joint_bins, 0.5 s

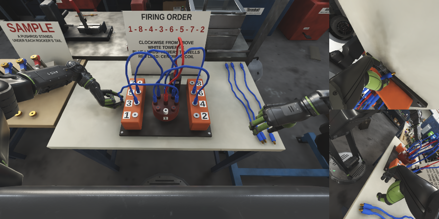R joints 42 96 -58 115 -54 65 96, 295 -354 973, 0 0 -100, -1 100 0, 40, tips 15 19 124, 24 75 126, 6 75 125, -10 40 66, -21 39 60. L joints 77 42 -110 54 -29 84 -40, 494 214 893, 22 -89 -40, 90 2 44, 10, tips 15 -35 124, 24 -60 125, 7 -60 125, -9 -40 61, -21 -40 55. Torso joints 473. Base. Head 0 57. Camera 92 -1 1428, 54 0 -84, 0 -100 0

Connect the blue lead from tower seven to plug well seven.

128 128 128 128 128 128 128 108 128 128 128 128 128 128 128 128 128 128 128 128 128 128 128 137 131 135 123 153 148 155 0 132 104 111 125 141 120 127 142 119 127 127 126 127 127 125 128 128 128 128 128 128
